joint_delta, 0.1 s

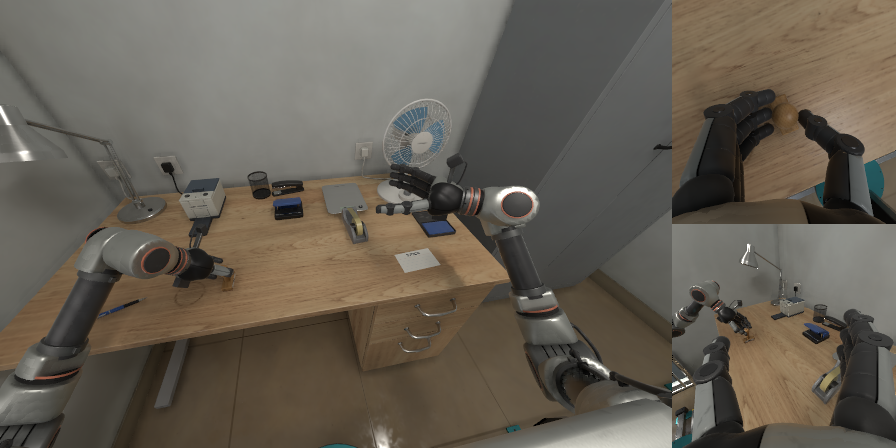R joints 19 35 5 112 -82 61 -132, 547 -215 294, 52 85 -7, 86 -52 2, 126, tips 0 -75 145, 23 74 147, 0 74 147, -23 74 147. L joints 28 36 -15 113 -134 94 -85, 571 237 68, 47 -22 -85, -43 -90 0, 28, tips 0 25 145, 23 -19 146, 0 -21 147, -23 -19 146. Torso joints 569. Camera 133 -14 577, 74 -13 -66, -17 -99 0

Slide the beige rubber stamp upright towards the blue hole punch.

L500500500500500500500483t500489496i500505498m500509497r500505498
